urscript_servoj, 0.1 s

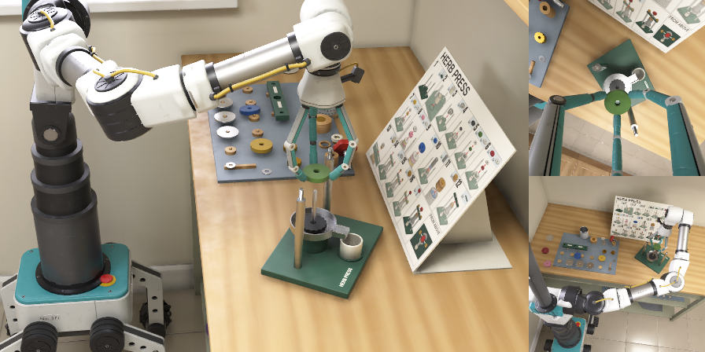R joints 111 71 -83 70 -93 111 -91, 534 -538 183, 0 0 -100, 0 -100 0, 46, tips 0 -28 199, 26 15 199, -26 15 199. Torso joints 273. Base. Camera 272 -1814 1025, 11 83 -55, 99 -12 2
servoj([1.9300, 1.2443, -1.4495, 1.2231, -1.6253, 1.9397, -1.5970])
rq_move(187)
set_thumb([0.000, -0.028, 0.199])
set_index([0.026, 0.015, 0.199])
set_middle([-0.026, 0.015, 0.199])
set_torso([0.273])
set_base([0.000, 0.000, 0.0000])

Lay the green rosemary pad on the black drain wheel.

servoj([1.9268, 1.2788, -1.5365, 1.2681, -1.5893, 1.8522, -1.5819])
rq_move(209)
set_thumb([0.000, -0.021, 0.198])
set_index([0.016, 0.010, 0.197])
set_middle([-0.016, 0.010, 0.197])
set_torso([0.269])
